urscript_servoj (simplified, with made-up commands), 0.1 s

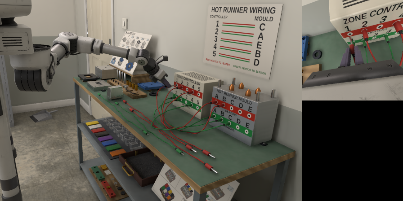R joints -62 104 100 97 111 45 -49, 910 141 133, 70 2 -71, 1 -100 -2, 13. Torso joints 633. Base. Camera 147 -995 505, 48 82 -32, 87 -50 3
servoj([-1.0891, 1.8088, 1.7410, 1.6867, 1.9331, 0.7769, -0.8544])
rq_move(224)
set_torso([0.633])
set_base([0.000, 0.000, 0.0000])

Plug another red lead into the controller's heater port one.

servoj([-1.0734, 1.8047, 1.7405, 1.6580, 1.9152, 0.7721, -0.8259])
rq_move(255)
set_base([0.000, 0.000, 0.0001])
